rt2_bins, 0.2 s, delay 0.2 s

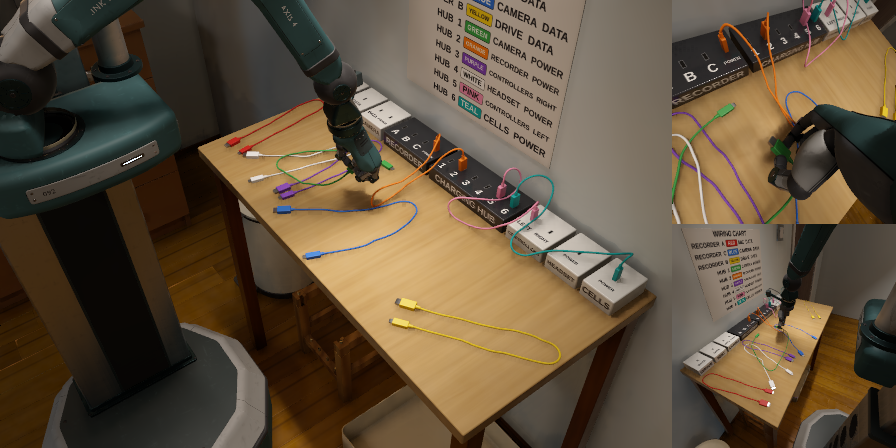R 170 509 65, -54 -4 -84, 79 31 -53, 5, tips 18 32 106, 18 60 107, 6 45 63. Base. Camera 1039 -73 897, -62 39 -68, 56 82 -5

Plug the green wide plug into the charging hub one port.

0 133 128 130 135 118 152 255 128 128 128 128 128 128 128 128 128 128 128 128
